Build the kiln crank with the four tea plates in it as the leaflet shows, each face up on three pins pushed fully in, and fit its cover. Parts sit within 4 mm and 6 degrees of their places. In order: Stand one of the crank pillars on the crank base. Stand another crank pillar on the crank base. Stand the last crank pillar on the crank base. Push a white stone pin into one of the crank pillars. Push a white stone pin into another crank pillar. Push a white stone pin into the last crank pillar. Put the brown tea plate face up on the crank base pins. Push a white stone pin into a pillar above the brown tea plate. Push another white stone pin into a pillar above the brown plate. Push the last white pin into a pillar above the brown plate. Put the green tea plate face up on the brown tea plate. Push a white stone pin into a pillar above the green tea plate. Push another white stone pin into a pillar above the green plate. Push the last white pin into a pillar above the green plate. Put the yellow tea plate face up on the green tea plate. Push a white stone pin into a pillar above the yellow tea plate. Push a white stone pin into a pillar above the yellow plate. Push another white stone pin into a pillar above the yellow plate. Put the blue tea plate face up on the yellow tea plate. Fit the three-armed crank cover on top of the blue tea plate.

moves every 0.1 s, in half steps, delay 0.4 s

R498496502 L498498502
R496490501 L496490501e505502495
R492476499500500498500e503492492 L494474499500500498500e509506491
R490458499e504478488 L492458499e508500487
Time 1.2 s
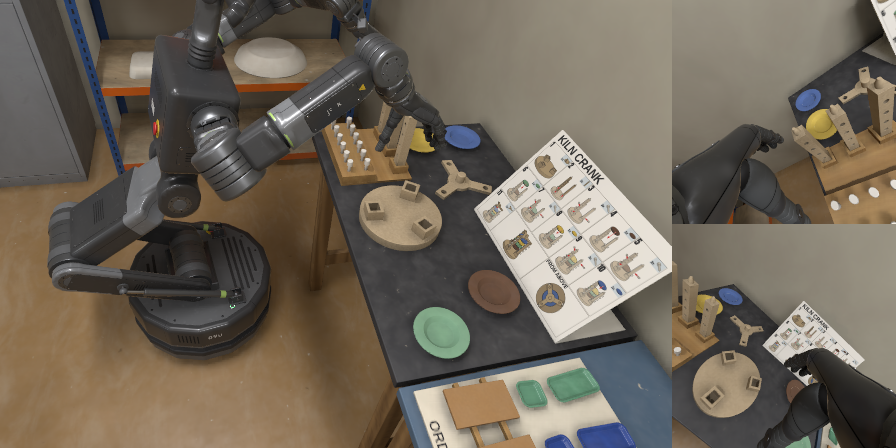C546 R551638440500600500593500536096t515488623i521606624m504606625r487607622l472604602e468627399 L541661554500600500407500464096t515512623i521394624m504394625r487393622l472396602e474636608

R490448499500500498500e501460492 L492446499500500498500e505490482
R494442501e500448500 L494442501e503484478
R498448502e500448502 L498448502e501482478
R500458502e498454500 L500460502e499480482
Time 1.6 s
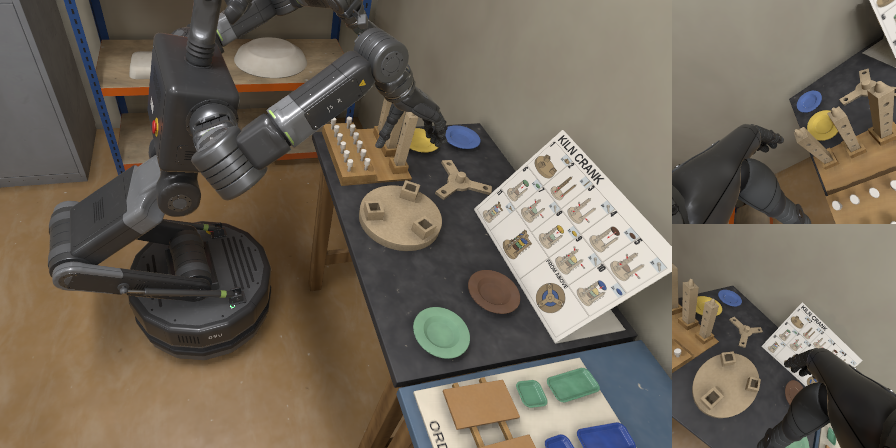C546 R550635440500600500593499536096t515488623i521606624m504606625r487607622l472604602e468626398 L541657554500600500407500464096t515512623i521394624m504394625r487393622l472396602e475636607

R502460502e498456498 L502464502e498480484
R500460502e498456498 L500462502e498480484
R500460502500500500500e498454500 L498462502e499482482
R499464504e500456500 L500464502500500500500e501486480
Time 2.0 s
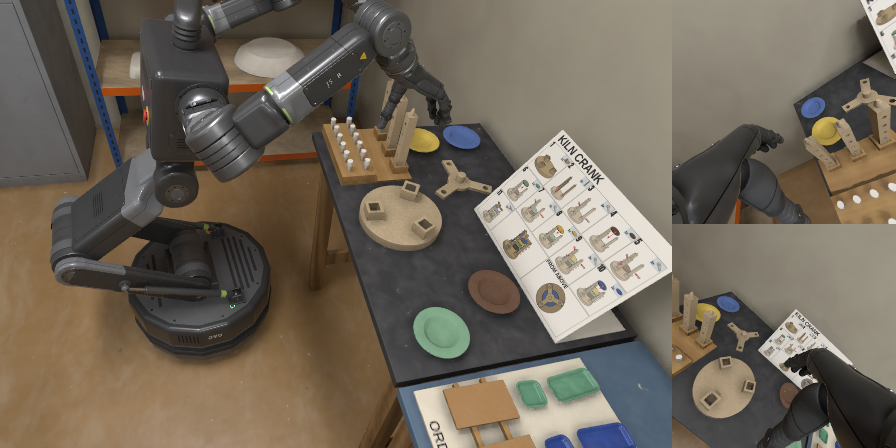C546 R549624439501600500593499536096t515488623i521606624m504606625r487607622l472604602e468616398 L540645554501600500407501464096t515512623i521394624m504394625r487393622l472396602e475633603

R501472504500500500500e501464496 L502476502e501494480
R502488502e505480495 L502492502500500502500e505508482
R500498502e505496497 L500500502e506514489
Re504504501
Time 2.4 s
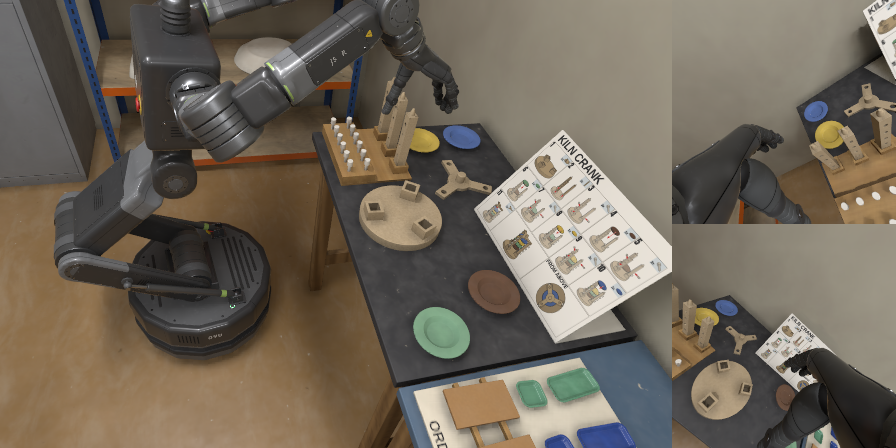C546 R550615440500600500593500536096t515488623i521606624m504606625r487607622l472604602e467605398 L540637554501600500407501464096t515512623i521394624m504394625r487393622l472396602e474628600

R498496502500500500500
hold
hold
hold
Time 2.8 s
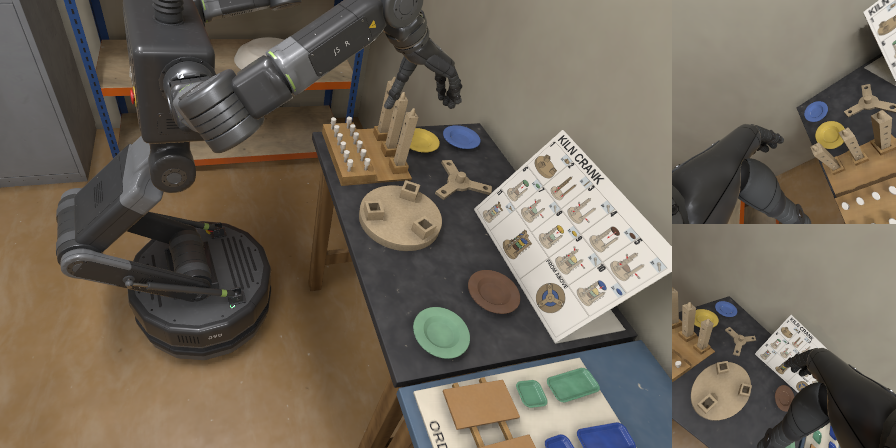C546 R551614440500600500593500536096t515488623i521606624m504606625r487607622l472604602e468600397 L541636554499600500407499464096t515512623i521394624m504394625r487393622l472396602e475629597

Li501500500m501500500r500516501l500505502
Li502500500r500544493l502529507
Li502500500m502500500r502562465l506558491
Lr503547448l507558463
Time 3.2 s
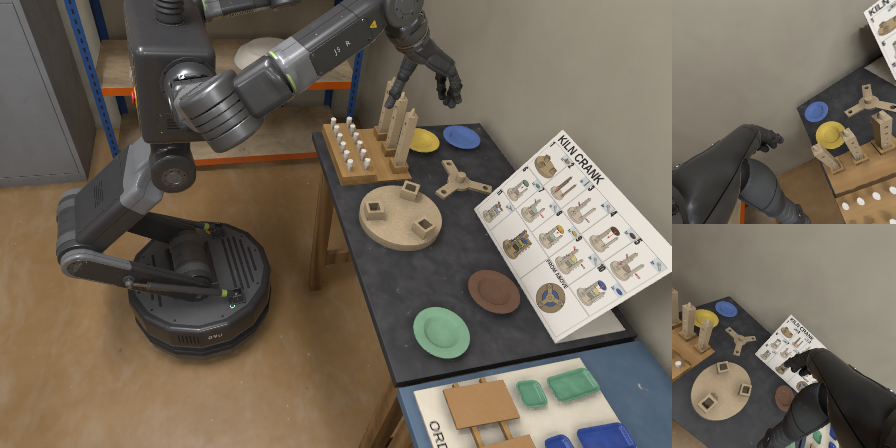C546 R551613440500600500593500536096t515488623i521606624m504606625r487607622l472604602e468600397 L541636554499600500407500464096t515512623i521394624m504394625r487393622l472396602e475629596

Lr502518458l505531455
Lr501503482l501506468
Ll500500490
Lr500500498l501500498
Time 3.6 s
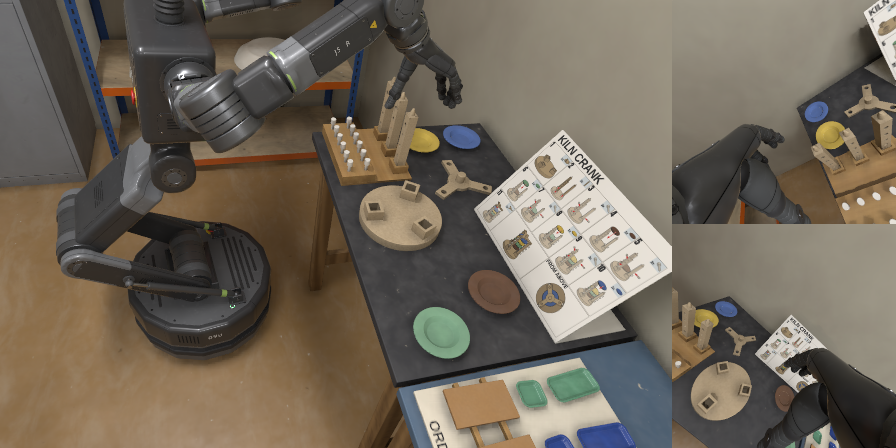C546 R551613440500600500593500536096t515488623i521606624m504606625r487607622l472604602e468600397 L541636554499600500407500464096t515512623i523394624m506394625r489452600l476444603e475629596

Lr500499496l500500498
Ri501500500m501500500r500484501l500495502 Ll500499497
Ri502500500r500456492l502471507 Lr500500498l500500498
Ri502500500m502500500r502438465l506442491 Ll500500499
Rr503454448l507442463
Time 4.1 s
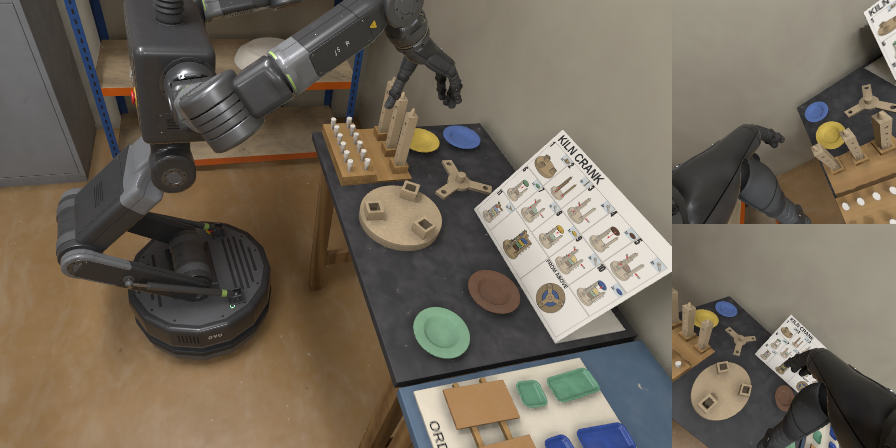C546 R551613440500600500593500536096t515488623i521606624m504606625r487607622l472604602e468600397 L541636554500600500407500464096t515512623i523394624m506394625r490460570l479462562e475629596

Rl505469455
Rr501497481l501494468
hold
Rr500500496l500500495
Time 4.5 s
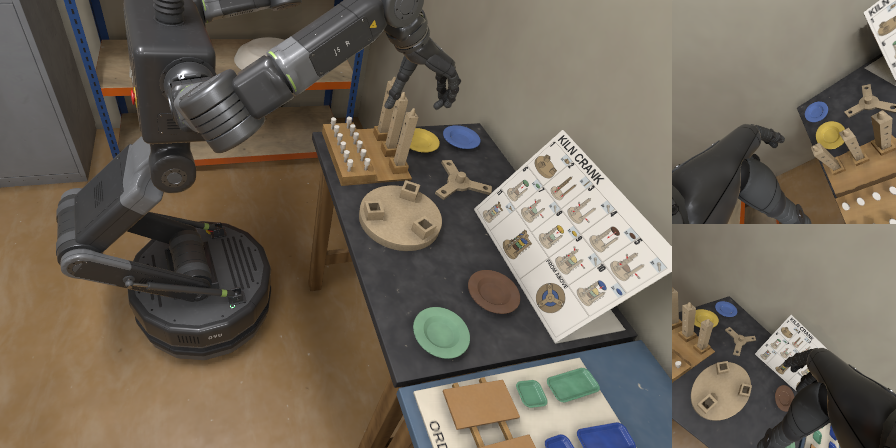C546 R551613440500600500593500536096t515488623i523605624m505606625r488559611l474570608e468600397 L541636554500600500407500464096t515512623i523394624m506394625r490460567l479461560e475629596

B504501493
Rr500500498 B511502478
Rr500501499 B520503460
B527504446
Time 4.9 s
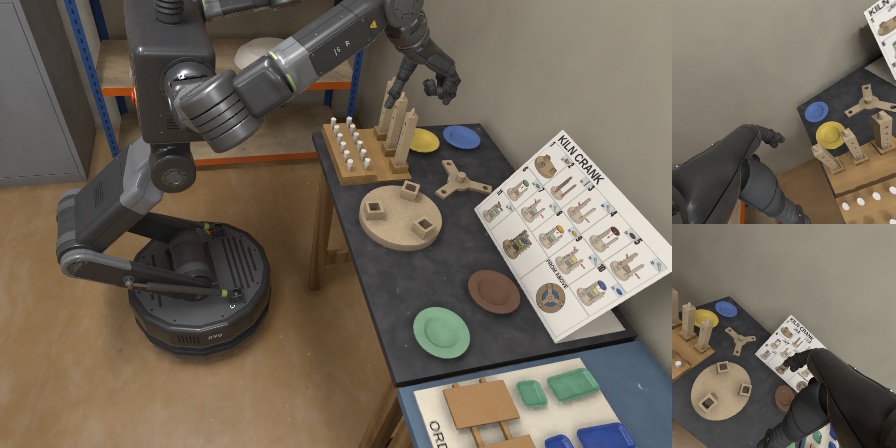C546 R551613440500600500593500536096t515488623i523606624m506606625r490539570l479539562e468600397 L541636554500600500407500464096t515512623i523394624m506394625r490460566l479461560e475629596

B531504439
B532504437
B529504442
B524504452
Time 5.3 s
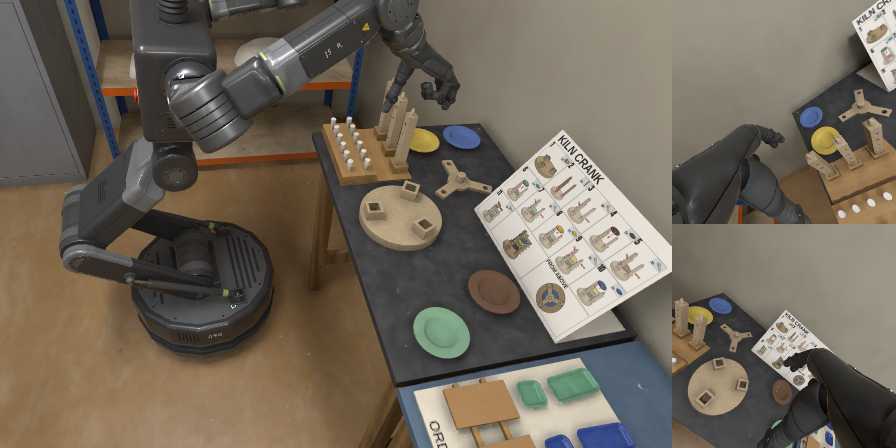C546 R549613433500600500595500530096t515488623i523606624m506606625r490540567l478539559e464600396 L547635548500600500405500470096t515512623i523394624m506394625r490460566l479461560e484629595

B516503468
B507501486
hold
hold
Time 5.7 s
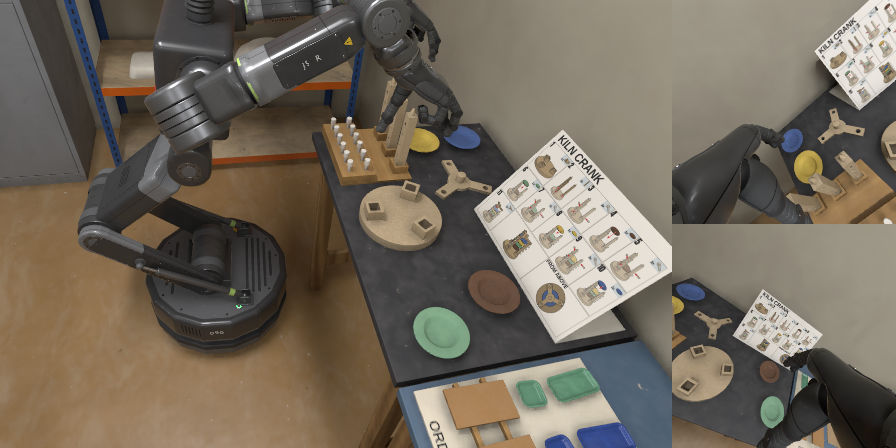C546 R546614415500600500599500512096t515488623i523606624m506606625r490541566l478539559e454600394 L565636528499600500401499488096t515512623i523394624m506394625r490460566l479461560e511629585

hold
hold
hold
hold
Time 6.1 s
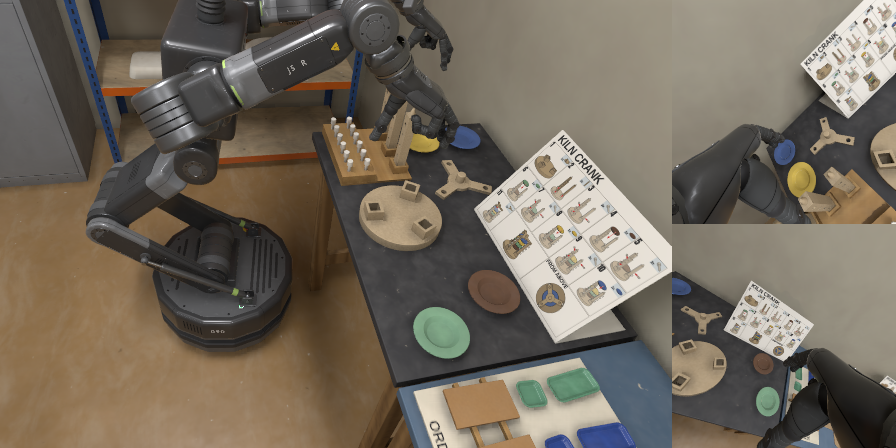C546 R543613410500600500600500506096t515488623i523606624m506606625r490541566l478539559e451601394 L569636521500600500400500494096t515512623i523394624m506394625r490460566l479461560e519629582

hold
hold
R495512505500496500500t500505501i500492501m500495500 L498504516e497496518
R497530510500490500500t500510501i500486501m500489500 L499512534500502500500e494494544
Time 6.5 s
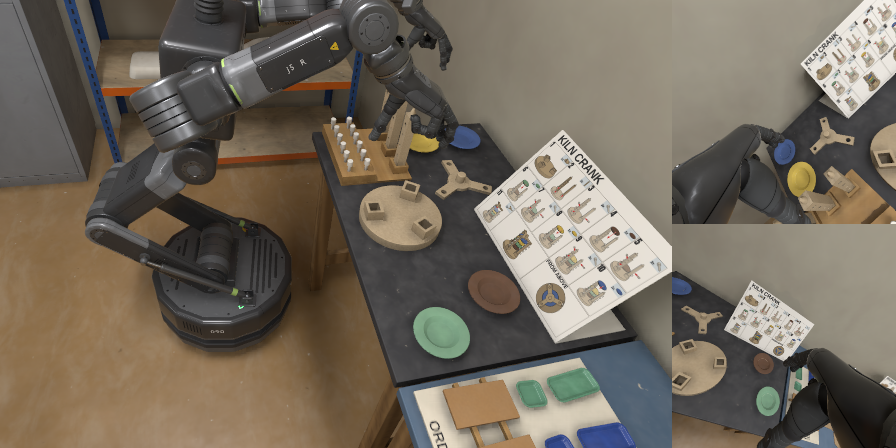C546 R543614410500600500600500506096t515488623i523606624m506606625r490541566l478539559e451600394 L569636521500600500400500494096t515512623i523394624m506394625r490460566l479461560e518629582

R494560515500482500500t500511501i501486501m500488500 L499524564500506500500e487496579
R491586521500474500500t500513500i501489500m500488500 L495536590500508500500e482518596
R488608525500468500500t500512500i500489500m500488500 L486546611498508500500e474544609
R488624527500464500500t500512500i500489500m500488500 L475552620498510500500e461556616
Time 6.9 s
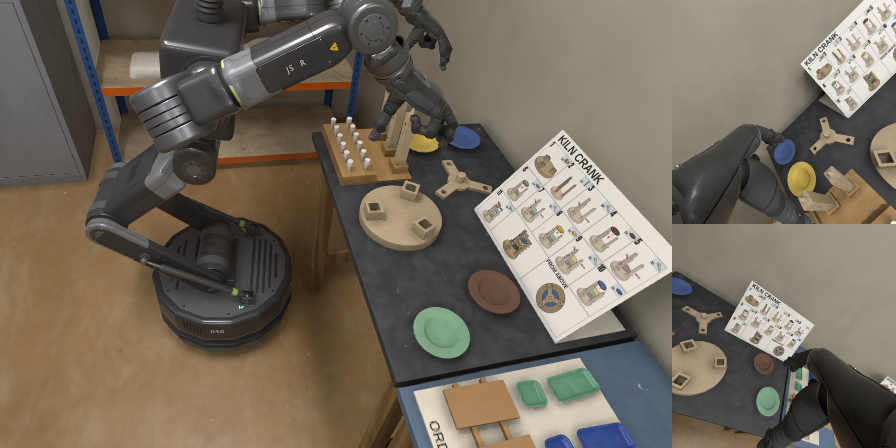C546 R543615410500600500600500507096t515489623i523603625m506605625r490541566l478539559e451601394 L569636522500600500400500494096t515512623i523394624m506394625r490460566l479461560e518629583

R488630529500462500500t500513500i500489500m500488500 L462556622500512502500e447558618
R488630529500462500500t500511500i500495500m500489500 L452558620500512502500e431554615
R488628529500462500500t500504500i500495500m500495500 L441560615500512500500
R488624531502462500500t500502500m500496500e518646519 L430558609500512500500
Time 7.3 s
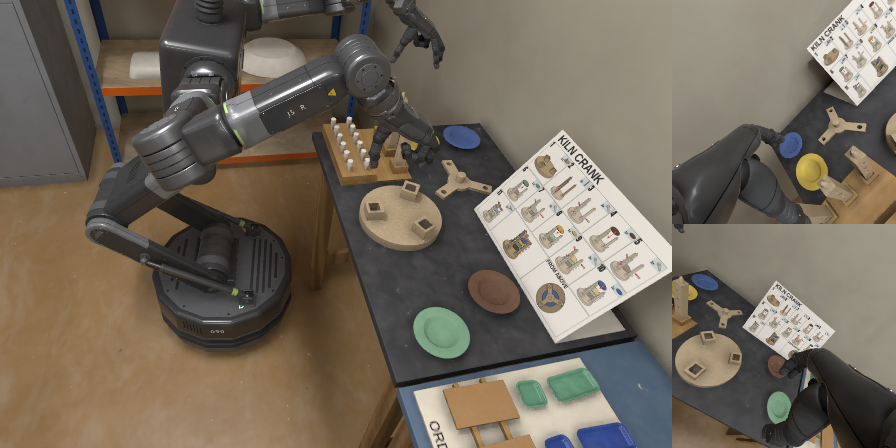C546 R542633414500600500597500525068t515505624i524586626m506589625r490541566l478539559e451617387 L568644540500600500400500499096t515512623i523394624m506394625r490460566l479461560e514633604

R486602542506462501500t500499500i500499500m500499500e503594519 L419558602500512502500
R490570557512464502500t500506499i500496499m500496499r500500499 L412556592500512502500
R499530579522464501500t500501500i500499500m500499500r500499500 L414550579500510500500
R508496596528466502500t500504500i500498500m500498500e550518515 L422542562500508500500
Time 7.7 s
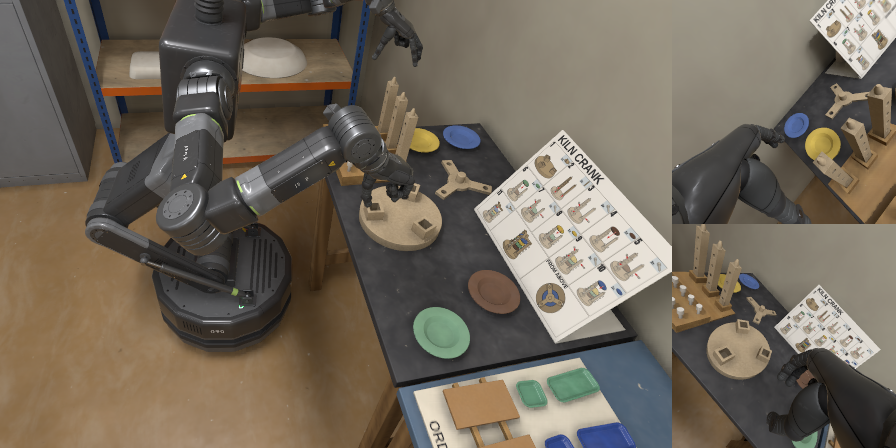C546 R540662419500600500585500552043t515518624i524576626m506576625r490541566l478539559e456651384 L558657566501600500400501508096t515512623i523394624m506394625r490460566l479461560e499646630

R519478606528468504500t500500501i500502500m500501500e577528529 L444528540
R529470609524468501500i500501500e596538546 L467518521500504502500
R534464612520466499500t500499500r500501500 L484508510
R537464621516462498500
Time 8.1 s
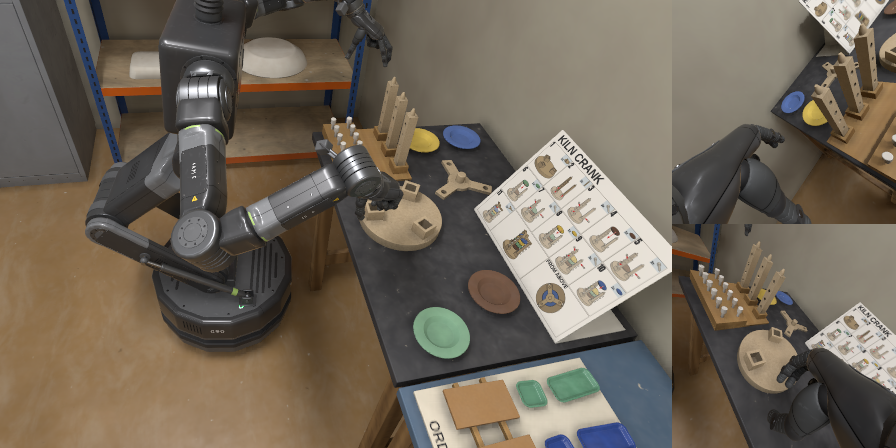C546 R538678432498599510567494574037t515520624i524572625m506573625r490540566l478539559e459665387 L540670586501600500401501517096t515512623i523394624m506394625r490460566l479461560e473651650

R537460624510460497500
R537458624505460495500
R539456625499460490500
R541456623494458487500
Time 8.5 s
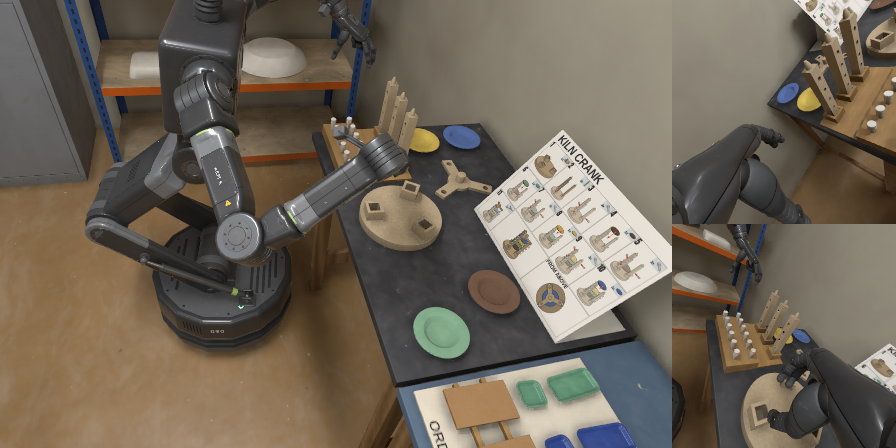C546 R544672457492596526547480586038t515520625i524573625m506574625r490540566l478539559e479672397 L531674592501600500402500520096t515512623i523394624m506394625r490460566l479461560e459649655

R546460620484458484500
R553468613477458480500
R551484594475464480500
R545502567479474481500
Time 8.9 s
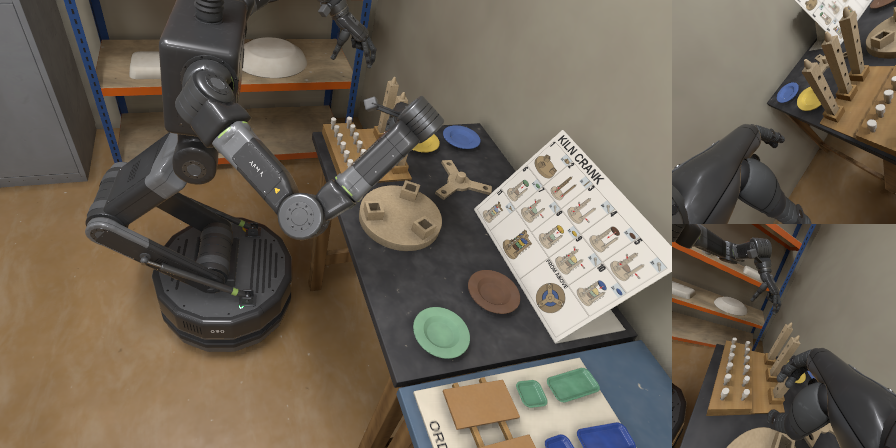C546 R552664484487596527518476595039t515520624i524573625m506574625r490540566l478539559e505671418 L531675592500600500402500520096t515512623i523394624m506394625r490460566l479461560e459649655

R531522537486484486500
R516538512493492491500
R508544499497498495500 L499496496
R503538496
